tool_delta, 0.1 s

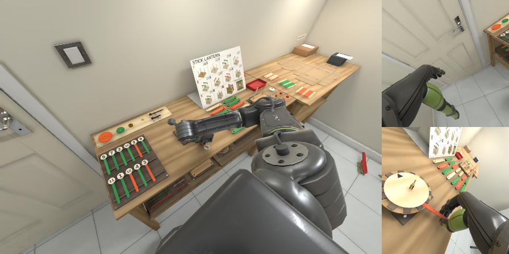R 55 576 414, 8 100 0, 65 -5 75, 6, tips 14 34 125, 24 55 126, 6 55 126, -10 43 56, -22 42 51. L -570 262 -174, 0 100 0, 66 0 -75, 96, tips 15 12 123, 21 -106 124, 4 -106 125, -13 -107 122, -28 -104 102. Base. Head -41 48. Camera 606, 0 74 67, 100 0 0

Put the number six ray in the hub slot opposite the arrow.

R501500500500500500505t500497500i500504500m501504500r500500500l500500500 L500500500 B500500500
